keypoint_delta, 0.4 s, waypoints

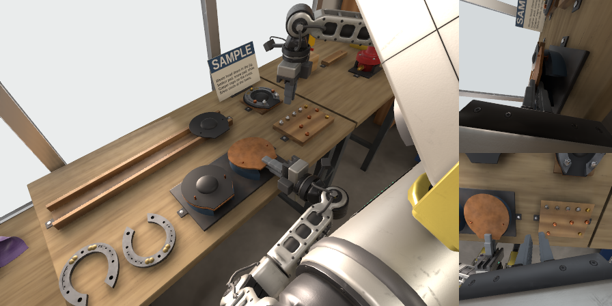R 151 415 619, 0 100 0, 53 0 85, 14. L 75 527 469, -65 11 75, 7 99 -9, 4. Base. Camera 582, -4 72 70, 100 6 0

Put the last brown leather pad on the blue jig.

R500500500 L500503500500496500500504500 B500500500
